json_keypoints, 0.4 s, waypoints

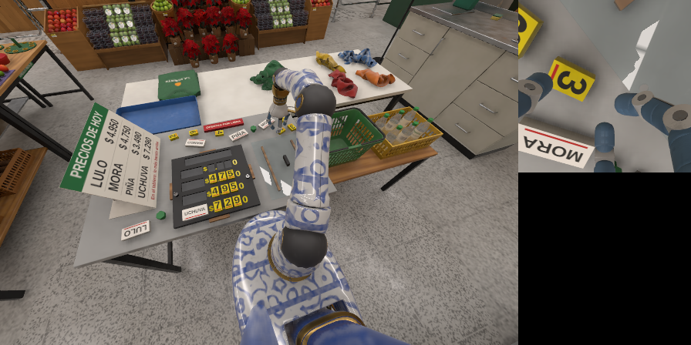R 625 -162 55, -1 0 -100, -38 93 1, 46, tips 0 -56 147, 16 9 147, -16 9 147. Base. Camera 7 129 670, 52 -17 -84, -30 -95 0
{"arm": {"points": [626.3, -162.2, 175.2, 637.1, -192.7, 55.0, 612.1, -131.2, 55.5], "thumb": [0.0, -56.2, 146.6], "index": [16.1, 9.2, 146.5], "middle": [-16.3, 9.4, 146.8]}, "base": [0.0, 0.0, 0.000]}

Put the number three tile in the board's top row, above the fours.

{"arm": {"points": [633.0, -175.4, 162.9, 644.8, -206.2, 42.9, 619.1, -145.4, 42.9], "thumb": [0.0, -55.9, 146.6], "index": [15.4, 9.3, 147.3], "middle": [-15.6, 9.3, 147.5]}}
